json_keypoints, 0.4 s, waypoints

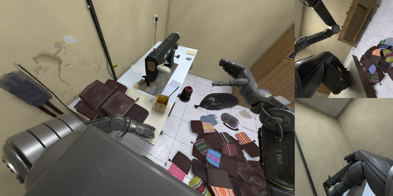R 500 -57 1102, 5 99 -13, 90 1 43, 81, tips 13 -10 103, 18 89 104, 3 90 105, -11 90 102, -24 88 86. L 280 104 767, 41 -33 -85, 3 94 -34, 1, tips 15 -28 90, 16 -48 91, 6 -36 62, -8 -34 55, -17 -33 50. Camera 118 36 1330, 54 29 -79, 47 -88 0
{"right": {"points": [494.3, -176.0, 1117.9, 454.5, -57.7, 1081.0, 545.5, -56.5, 1123.8], "thumb": [12.5, -10.3, 103.3], "index": [17.8, 89.0, 104.3], "middle": [3.3, 89.6, 105.3], "ring": [-10.6, 89.9, 102.2], "little": [-23.6, 87.8, 85.8]}, "left": {"points": [231.2, 143.2, 869.3, 280.6, 113.9, 763.4, 279.9, 94.1, 770.7], "thumb": [14.6, -28.2, 89.8], "index": [15.5, -47.8, 91.5], "middle": [5.6, -36.2, 61.6], "ring": [-8.1, -34.1, 54.9], "little": [-17.4, -33.1, 49.6]}}

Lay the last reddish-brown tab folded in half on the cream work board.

{"right": {"points": [494.3, -176.1, 1117.9, 454.4, -57.9, 1081.0, 545.4, -56.6, 1123.9]}, "left": {"points": [231.2, 143.5, 869.2, 280.7, 116.9, 762.2, 279.8, 91.1, 771.8], "thumb": [14.8, -24.3, 90.6], "index": [14.9, -54.7, 91.9], "middle": [5.6, -36.2, 62.1], "ring": [-8.1, -34.1, 54.2], "little": [-17.6, -33.1, 49.2]}}
